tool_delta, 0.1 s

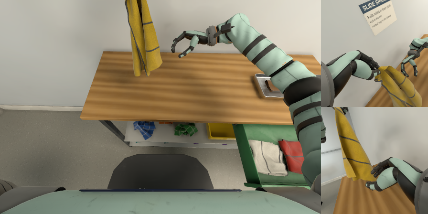R 64 321 407, -68 51 -53, -67 -12 73, 24, tips 13 21 105, 18 58 105, 4 58 105. L -79 112 393, 38 92 11, -35 25 -90, 0, tips 14 -37 103, 19 -46 105, 4 -45 104. Base. Head 0 55. Camera 1355, 0 88 47, 100 0 0

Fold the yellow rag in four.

R513513500514505495500t500500500m500500500 L500500500500500500500t501485493i497512494m500505497 B500500500 E500500
